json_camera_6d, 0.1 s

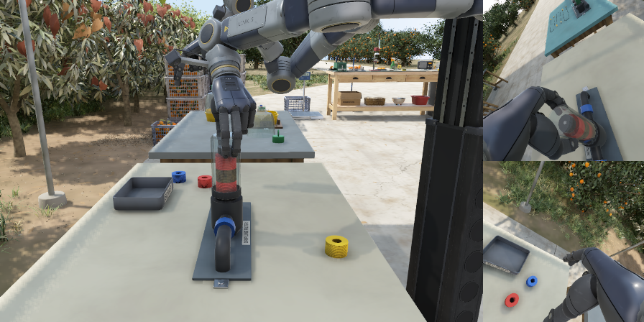R -120 -220 1053, 1 96 27, -98 -4 19, 96, tips 15 -12 123, 23 106 124, 6 106 125, -10 40 66, -21 39 60. L -30 -28 751, 0 96 27, -27 -26 93, 50, tips 16 -13 124, 24 -79 125, 6 -78 125, -10 -43 56, -22 -42 51. Base. Camera 369, -1 -96 -27
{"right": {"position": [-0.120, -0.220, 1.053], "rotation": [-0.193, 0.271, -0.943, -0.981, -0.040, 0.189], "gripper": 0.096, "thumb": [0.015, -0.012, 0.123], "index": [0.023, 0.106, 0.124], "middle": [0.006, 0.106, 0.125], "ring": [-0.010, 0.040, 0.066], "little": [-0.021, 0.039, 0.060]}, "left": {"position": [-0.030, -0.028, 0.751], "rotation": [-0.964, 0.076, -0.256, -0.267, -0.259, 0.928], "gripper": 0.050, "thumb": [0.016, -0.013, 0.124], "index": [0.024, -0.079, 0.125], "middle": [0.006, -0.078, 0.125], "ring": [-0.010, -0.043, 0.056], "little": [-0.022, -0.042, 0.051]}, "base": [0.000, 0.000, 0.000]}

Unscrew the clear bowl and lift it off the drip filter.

{"right": {"position": [-0.120, -0.220, 1.053], "rotation": [-0.193, 0.271, -0.943, -0.981, -0.040, 0.189], "gripper": 0.096, "thumb": [0.015, -0.012, 0.123], "index": [0.023, 0.106, 0.124], "middle": [0.005, 0.106, 0.125], "ring": [-0.010, 0.040, 0.066], "little": [-0.021, 0.039, 0.060]}, "left": {"position": [-0.031, -0.028, 0.752], "rotation": [-0.909, 0.119, -0.398, -0.416, -0.242, 0.877], "gripper": 0.050, "thumb": [0.016, -0.012, 0.124], "index": [0.024, -0.080, 0.125], "middle": [0.006, -0.080, 0.125], "ring": [-0.010, -0.042, 0.056], "little": [-0.021, -0.042, 0.051]}, "base": [0.000, 0.000, 0.000]}
